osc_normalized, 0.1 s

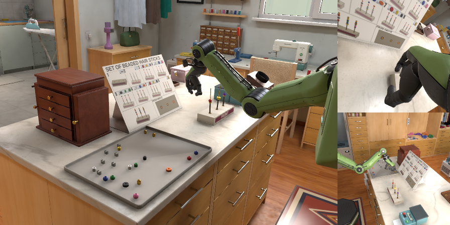R 590 -446 160, -21 -1 -98, 70 -70 -14, 24, tips 16 18 107, 17 70 108, 6 44 74, -10 40 66. Base. Camera 198 724 551, 37 -86 -36, -91 -41 4

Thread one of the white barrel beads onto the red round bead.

[0.034, 0.133, -0.041, 0.007, 0.015, 0.094, 0.73, 0.002, 0.024, -0.002, -0.001, -0.024, -0.002, 0.000, 0.000, 0.000, 0.000, 0.000, 0.000, 0.000, 0.000, 0.000]
